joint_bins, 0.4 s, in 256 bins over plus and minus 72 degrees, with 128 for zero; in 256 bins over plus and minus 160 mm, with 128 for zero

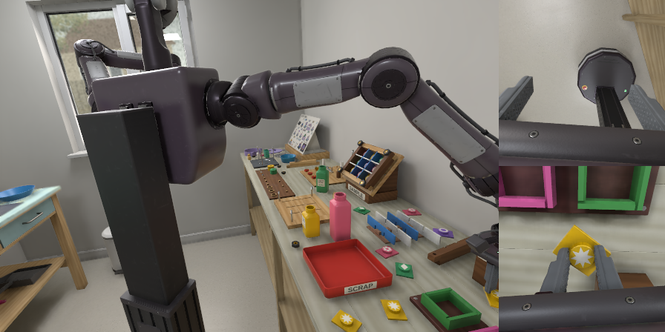R joints 28 99 -102 59 -20 37 128, 91 -771 78, 0 -1 -100, 80 60 0, 28. L joints -27 138 40 111 -74 39 144, 443 255 406, 0 0 -100, 0 -100 0, 110. Torso joints 872. Base. Camera -499 -478 552, 87 39 -30, 38 -92 -10

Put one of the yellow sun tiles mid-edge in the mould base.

126 137 163 153 96 109 117 55 128 128 128 128 128 128 128 255 128 128 128 128
